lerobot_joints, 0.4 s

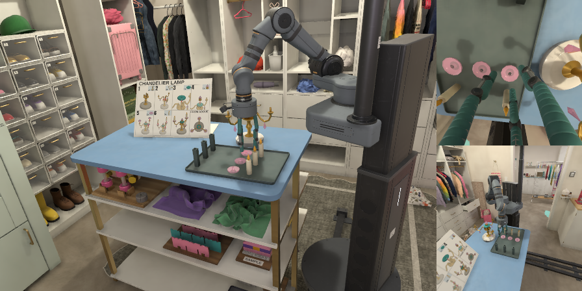R joints 20 -85 40 108 -10 37 161, 363 277 50, 1 0 -100, 96 -27 0, 59. Torso joints 798. Base. Camera -483 1107 599, 71 -57 -41, -65 -75 -9
{"j1.pos": 20.3, "j2.pos": -85.3, "j3.pos": 39.7, "j4.pos": 107.9, "j5.pos": -9.9, "j6.pos": 37.2, "j7.pos": 161.4, "grip.pos": 46, "t1.pos": 797.6, "forward.pos": 0.0, "left.pos": 0.0, "turn_left.pos": 0.0}

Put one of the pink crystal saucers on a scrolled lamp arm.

{"j1.pos": 20.9, "j2.pos": -85.6, "j3.pos": 41.9, "j4.pos": 107.9, "j5.pos": -9.1, "j6.pos": 34.5, "j7.pos": 161.9, "grip.pos": 46, "t1.pos": 797.5, "forward.pos": -0.2, "left.pos": 0.2, "turn_left.pos": 0.0}
